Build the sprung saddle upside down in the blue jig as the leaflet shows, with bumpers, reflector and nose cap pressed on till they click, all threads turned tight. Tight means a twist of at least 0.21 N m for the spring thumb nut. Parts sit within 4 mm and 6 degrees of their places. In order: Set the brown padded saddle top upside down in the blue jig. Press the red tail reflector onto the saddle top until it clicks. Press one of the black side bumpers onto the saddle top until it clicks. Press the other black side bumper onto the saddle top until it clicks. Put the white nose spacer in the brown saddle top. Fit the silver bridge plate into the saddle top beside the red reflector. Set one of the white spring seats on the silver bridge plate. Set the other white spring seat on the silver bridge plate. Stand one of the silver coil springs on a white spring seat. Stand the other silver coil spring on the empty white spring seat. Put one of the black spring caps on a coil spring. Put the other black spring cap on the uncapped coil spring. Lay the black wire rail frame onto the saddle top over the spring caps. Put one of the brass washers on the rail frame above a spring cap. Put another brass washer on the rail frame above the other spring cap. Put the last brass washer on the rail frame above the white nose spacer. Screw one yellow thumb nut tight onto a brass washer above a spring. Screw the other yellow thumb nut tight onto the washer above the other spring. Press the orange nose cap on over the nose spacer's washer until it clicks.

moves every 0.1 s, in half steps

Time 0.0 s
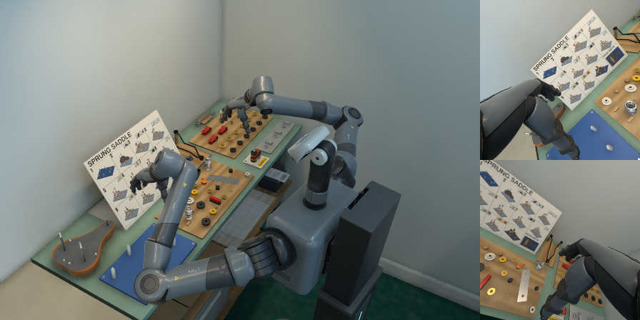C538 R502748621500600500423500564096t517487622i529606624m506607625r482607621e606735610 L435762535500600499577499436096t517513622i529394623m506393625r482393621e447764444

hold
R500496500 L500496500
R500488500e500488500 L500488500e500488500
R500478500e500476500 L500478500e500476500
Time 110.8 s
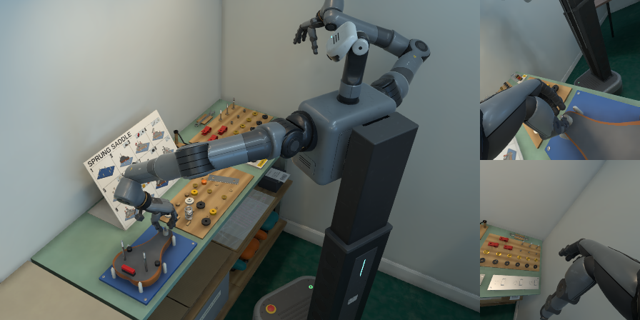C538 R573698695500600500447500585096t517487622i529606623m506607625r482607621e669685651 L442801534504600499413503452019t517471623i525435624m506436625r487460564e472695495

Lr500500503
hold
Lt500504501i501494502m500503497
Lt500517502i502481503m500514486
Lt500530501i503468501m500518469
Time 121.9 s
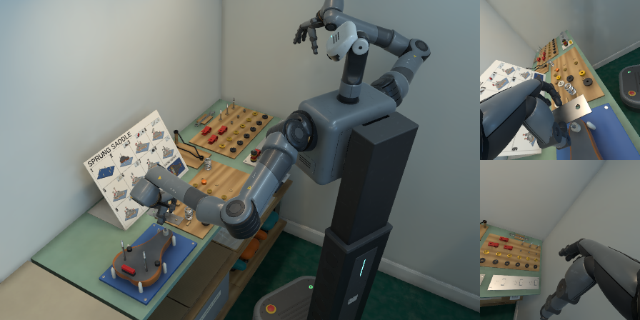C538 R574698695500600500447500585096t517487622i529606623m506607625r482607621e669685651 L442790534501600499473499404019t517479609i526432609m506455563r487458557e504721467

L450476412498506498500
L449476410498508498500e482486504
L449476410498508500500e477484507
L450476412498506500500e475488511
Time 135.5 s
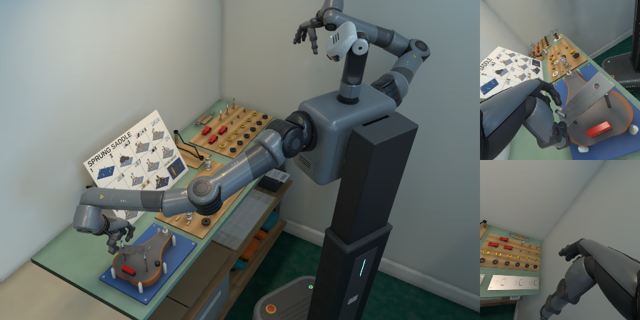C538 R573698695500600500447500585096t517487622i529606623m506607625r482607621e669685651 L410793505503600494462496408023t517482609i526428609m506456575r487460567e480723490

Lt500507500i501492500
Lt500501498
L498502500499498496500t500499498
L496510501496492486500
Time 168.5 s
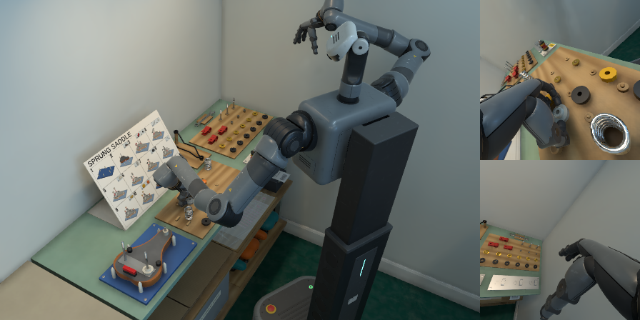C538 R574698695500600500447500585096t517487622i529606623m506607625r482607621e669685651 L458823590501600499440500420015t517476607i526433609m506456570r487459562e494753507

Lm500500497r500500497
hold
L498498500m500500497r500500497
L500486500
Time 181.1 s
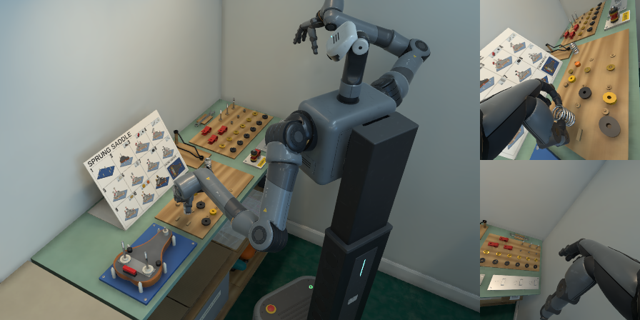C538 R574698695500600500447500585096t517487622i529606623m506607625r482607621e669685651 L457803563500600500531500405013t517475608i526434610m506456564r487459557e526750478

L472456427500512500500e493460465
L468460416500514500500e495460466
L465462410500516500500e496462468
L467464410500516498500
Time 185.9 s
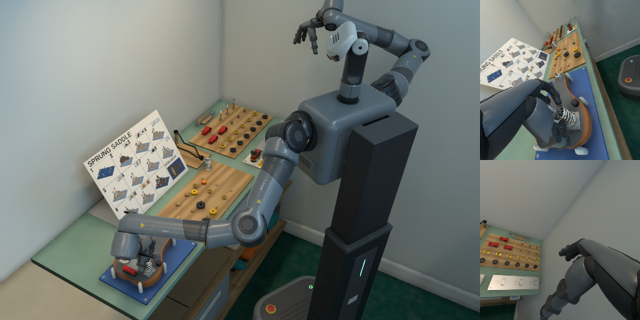C538 R573698695500600500447500585096t517487622i529606623m506607625r482607621e669685651 L431798494500600501491501400020t517479608i526429609m506456574r487460566e511735471

L500452502t500505500i500495500
L503446506
L507440523
L512440545502502500500
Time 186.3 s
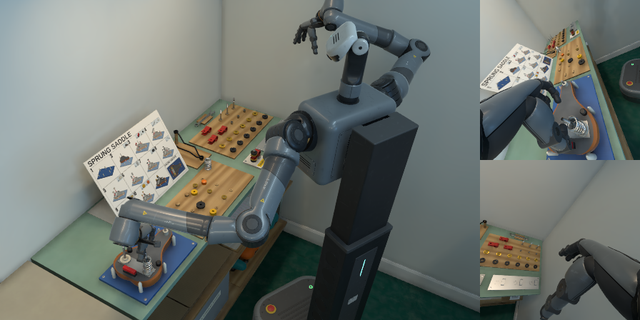C538 R573698695500600500447500585096t517487622i529606623m506607625r482607621e669685651 L432786497500600501491501400027t517483608i527424609m506456574r487460567e513731468

L518462572
L523488594500502500500e508504499
L526506601500504500500e506506501
L526512601
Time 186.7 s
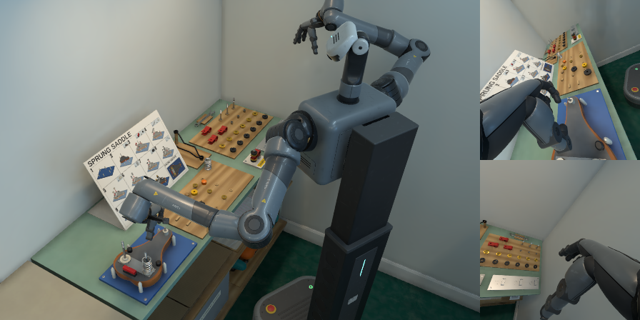C538 R573698695500600500447500585096t517487622i529606623m506607625r482607621e669685651 L437784517500600501489501401027t517484608i527424609m506456574r487460567e515732467

L526516603502502498500
L526516601500502498500
L526514601500504500500
L526514603
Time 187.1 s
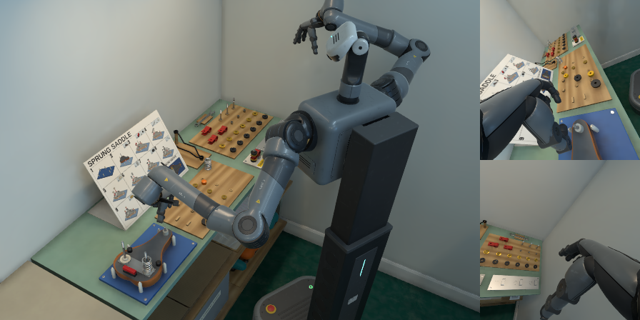C538 R573698695500600500447500585096t517487622i529606623m506607625r482607621e669685651 L443787540501600500487500401027t517484608i527424609m506456574r487460567e512735471

L526514603
L526516601500502500500
L528516601500504500500
L528514603
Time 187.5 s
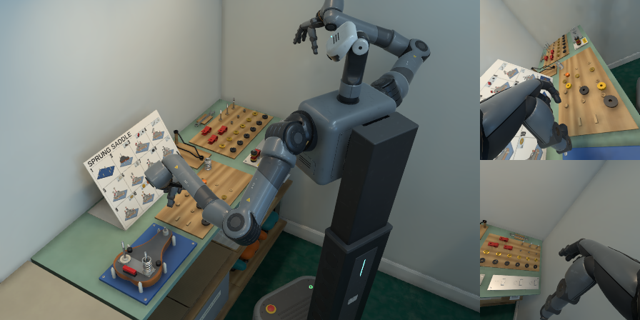C538 R573698695500600500447500585096t517487622i529606623m506607625r482607621e669685651 L449791562501600500485500401027t517484608i527424609m506456574r487460567e506739477

L526514603502502502500
L526514603502504502500
L526514601
L526516601500502500500
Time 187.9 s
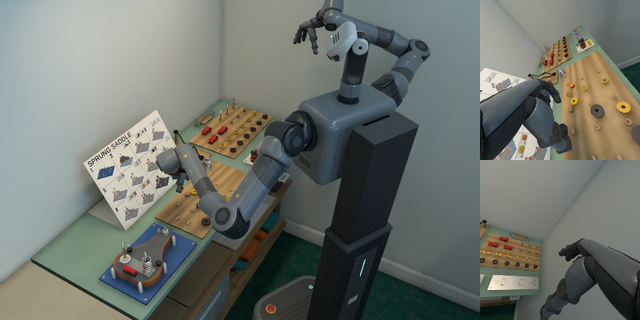C538 R573698695500600500447500585096t517487622i529606623m506607625r482607621e669685651 L455794585501600500483500402027t517484608i527424609m506456574r487460567e498744487

L526516601500502500500
L526514601502504500500
L528514601
L526514601500502500500
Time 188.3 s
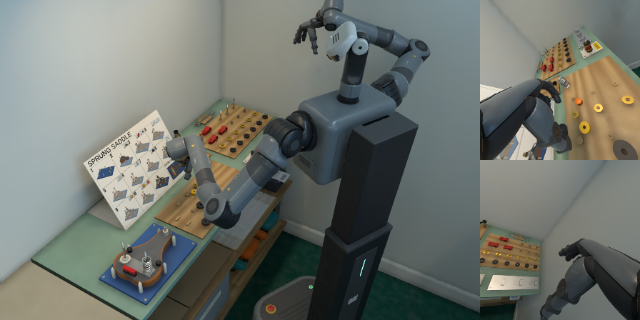C538 R573698695500600500447500585096t517487622i529606623m506607625r482607621e669685651 L461797607501600500480500402027t517484608i527424609m506456574r487460567e492749502

L526514603500502500500
L526516601
L526516599502502502500
L526514597502504502500
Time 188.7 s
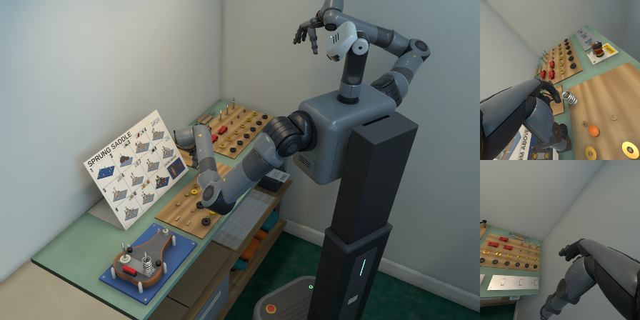C538 R573698695500600500447500585096t517487622i529606623m506607625r482607621e669685651 L466801630501600500478500402027t517484608i527424609m506456574r487460567e489753521

L524514588500504500500
L521514576
L513518549
L505524522
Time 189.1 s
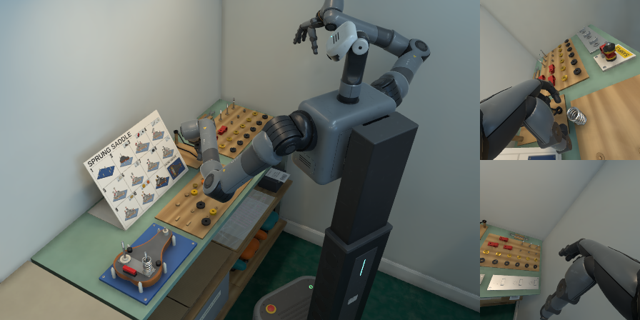C538 R574698695500600500447500585096t517487622i529606623m506607625r482607621e669685651 L470805644501600499477499403027t517484608i527424609m506456574r487460567e489754536

L503520506
L500508502
L500502500
L500502500
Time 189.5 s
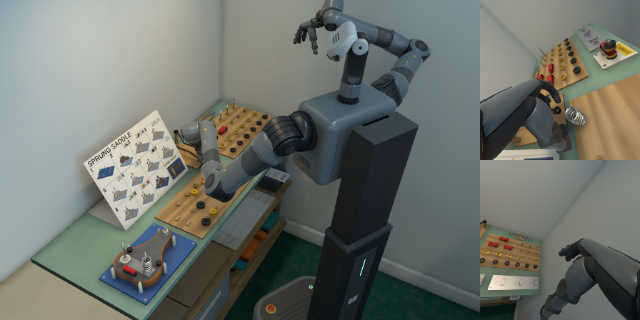C538 R573698695500600500447500585096t517487622i529606623m506607625r482607621e669685651 L470807644501600499477500403027t517484608i527424609m506456574r487460567e490755538

hold
L500500500
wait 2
L512510496
L522520495
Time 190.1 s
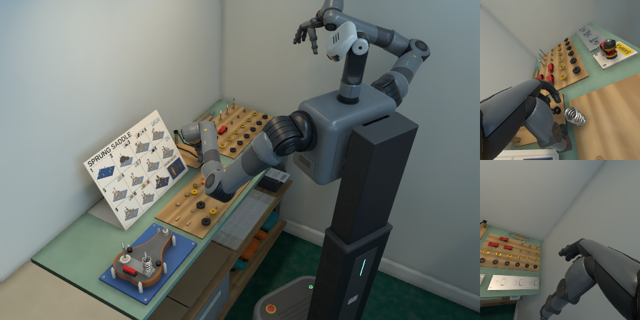C538 R573698695500600500447500585096t517487622i529606623m506607625r482607621e669685651 L471807644501600500477500403027t517484608i527424609m506456574r487460567e490755537

L518524496
L510522499
L504522499
L500520500
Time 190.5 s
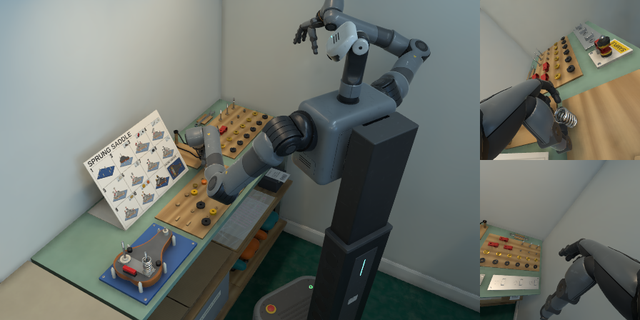C538 R574698695500600500447500585096t517487622i529606623m506607625r482607621e669685651 L474813643501600499477500403027t517484608i527424609m506456574r487460567e492757537

L500510500
L500502500
hold
Lt500497500i500503500
Lt500495500i499505500
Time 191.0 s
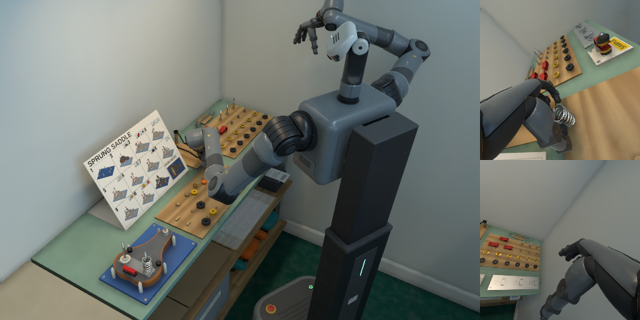C538 R574698695500600500447500585096t517487622i529606623m506607625r482607621e669685651 L474814643501600500477500403026t517483608i527424609m506456574r487460567e492757537

hold
Lt500496500i499505500
Li499505500
Li499505500
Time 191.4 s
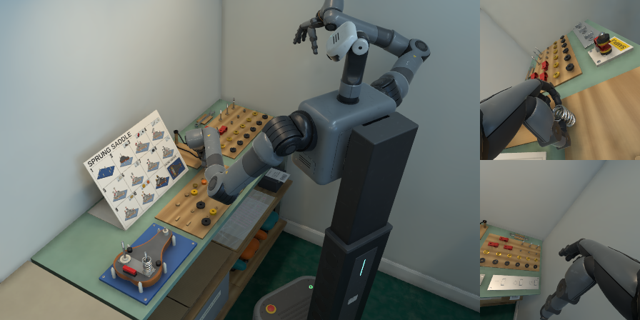C538 R573698695500600500447500585096t517487622i529606623m506607625r482607621e669685651 L474814644501600500477500403018t517478608i526431609m506456574r487460567e492757537

Lt500498500i499505500
Li499505500
Lt500500499i500501499
Lt501497498i500503498m500500499r500500499
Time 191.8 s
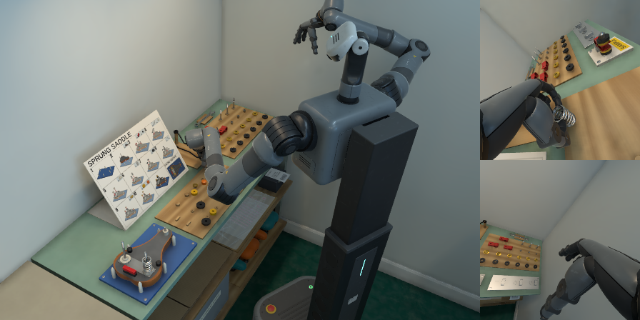C538 R573698695500600500447500585096t517487622i529606623m506607625r482607621e669685651 L474814644501600500477500403016t517478608i526434609m506456574r487460567e492757537

Lt501493498i500505497m500500497r500500497
Lt501493498i500507497
Lt500493498i499508497m500500497r500500497
Lt501493498m500500497r500500497
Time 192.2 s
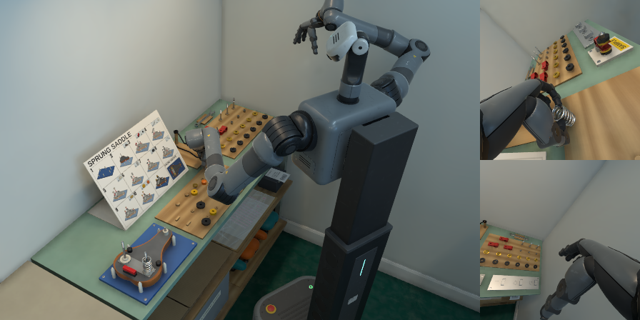C538 R573698695500600500447500585096t517487622i529606623m506607625r482607621e669685651 L474814643501600499477500403014t517475607i526434609m506456571r487460564e492757537

Lm500500497
Lm500500497r500500497
hold
L500498500i499509497m500500497r500500497
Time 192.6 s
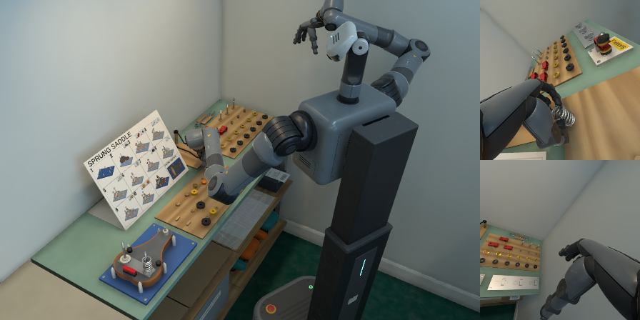C538 R573698695500600500447500585096t517487622i529606623m506607625r482607621e669685651 L474814643501600500477500403013t517475607i526434609m506456568r487459560e492757537

L500486500
L499472496
L491466481m500500497r500499498
L483466462500502500500
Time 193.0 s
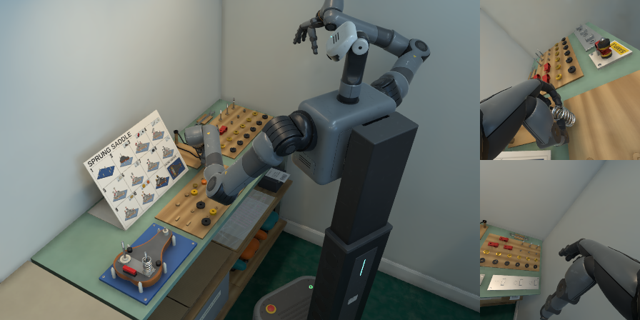C538 R574698695500600500447500585096t517487622i529606623m506607625r482607621e669685651 L473809642501600500477500403013t516475608i526434609m506456565r487459558e491756535

L473470439e493494448
L465474420500502500500i499509496m500499499r500498499
L459478409500504500500
L457476405
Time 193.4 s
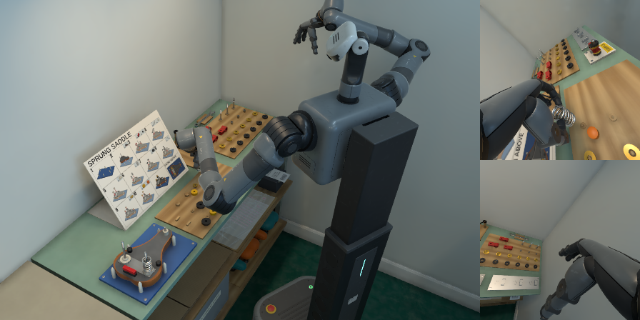C538 R573698695500600500447500585096t517487622i529606623m506607625r482607621e669685651 L466803626500600500475500403013t516475608i526434609m506455563r486457556e489754520

L457476405500502498500
L456474403500502498500
L456474403500504500500
L456476403
